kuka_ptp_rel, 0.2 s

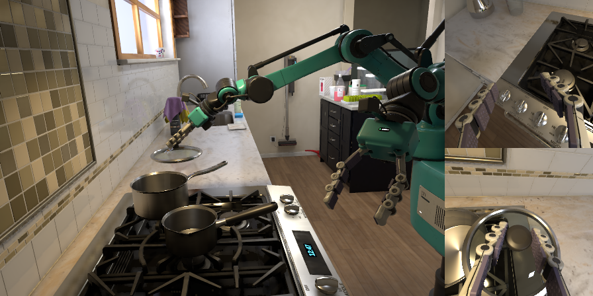R joints -5 53 110 155 -45 33, 908 -176 229, 73 -23 -65, -30 -95 0, 39. L joints 20 6 133 156 -45 32, 534 437 257, 57 51 -64, 67 -75 0, 71. Torso joints 264. Camera 737 919 497, 1 -96 -27, -100 1 -6

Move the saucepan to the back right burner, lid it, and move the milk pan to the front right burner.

R: PTP_REL {A1 -2.88, A2 3.09, A3 -2.78, A4 -0.17, A5 0.22, A6 0.38}
R: GRIP(1.0)
L: PTP_REL {A1 -0.01, A2 -0.07, A3 -0.01, A4 -0.01, A5 0.00, A6 0.01}
